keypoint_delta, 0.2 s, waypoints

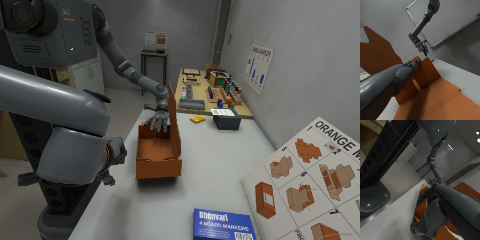R -151 342 341, 12 96 24, -16 -22 96, 29, tips 17 15 123, 26 77 125, 6 44 75, -13 41 67. L -78 444 659, -6 80 -59, -9 59 81, 29, tips 60 -102 74, 33 -142 97, 6 -153 101, -22 -144 98. Base. Camera 1249, 4 47 88, 100 -8 0

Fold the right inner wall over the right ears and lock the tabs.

R537494464506498514505493513t500500500i500500500m500499500r500500500 L500510500497505507498501499t502501501i500500500m500501501r501500501 B500500500
